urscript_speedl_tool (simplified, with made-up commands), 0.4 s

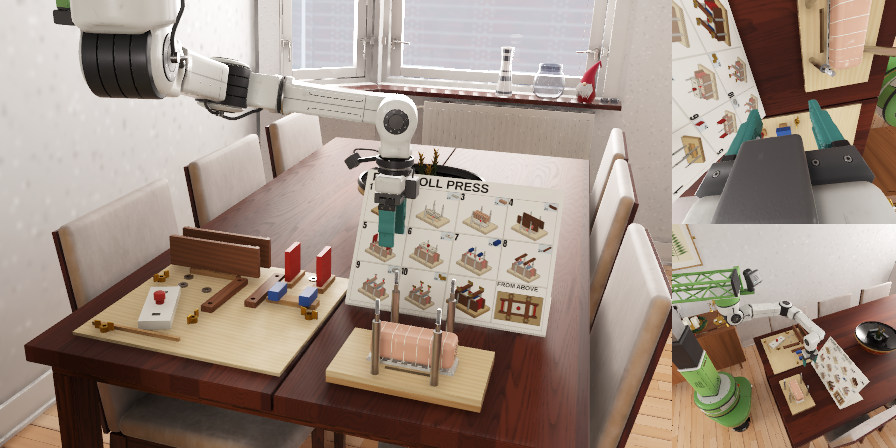R 116 485 1314, 0 100 0, -33 0 -95, 68. Base. Camera 694, 1 33 94, 100 -2 0

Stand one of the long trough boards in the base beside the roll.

speedl(in_tool([-0.179, -0.162, 0.017, 0.00, 0.00, 0.00]), a=5)
rq_move(70)
set_base([0.000, 0.000, 0.000])
